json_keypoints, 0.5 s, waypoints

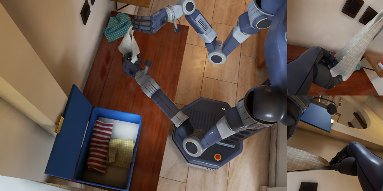R 574 -99 340, 97 12 -20, -5 95 30, 0, tips 14 46 125, 23 52 126, 2 47 126, -12 47 122, -28 49 110. L 576 -69 143, 6 -90 -44, -100 -7 1, 26, tips 15 -26 124, 21 -67 125, 4 -66 125, -13 -64 122, -28 -67 109. Base. Camera 401 558 1233, 7 -37 -93, -97 -23 2
{"right": {"points": [457.1, -112.8, 363.7, 574.3, -108.1, 336.7, 573.2, -89.1, 342.7], "thumb": [14.4, 45.9, 124.7], "index": [22.7, 51.7, 126.1], "middle": [2.5, 47.0, 125.5], "ring": [-12.4, 47.1, 121.7], "little": [-27.9, 48.6, 109.6]}, "left": {"points": [569.1, 38.8, 195.5, 553.3, -70.3, 142.8, 598.8, -67.2, 142.4], "thumb": [15.4, -26.3, 124.0], "index": [21.0, -67.4, 125.0], "middle": [3.9, -66.3, 125.1], "ring": [-12.6, -64.1, 121.9], "little": [-28.0, -66.8, 109.0]}, "base": [0.0, 0.0, 0.000]}

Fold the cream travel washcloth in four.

{"right": {"points": [457.2, -112.7, 363.7, 574.4, -107.9, 336.7, 573.3, -88.9, 342.7], "thumb": [19.4, 78.4, 108.5], "index": [18.5, 30.4, 116.3], "middle": [4.6, 37.5, 120.6], "ring": [-12.4, 47.8, 121.7], "little": [-27.9, 49.1, 109.5]}, "left": {"points": [569.1, 38.7, 195.5, 560.3, -69.9, 142.7, 591.9, -67.7, 142.5], "thumb": [15.0, -32.6, 124.1], "index": [21.0, -59.7, 125.0], "middle": [3.9, -56.7, 125.1], "ring": [-12.6, -52.6, 122.0], "little": [-27.5, -57.1, 109.1]}, "base": [0.0, 0.1, 0.000]}
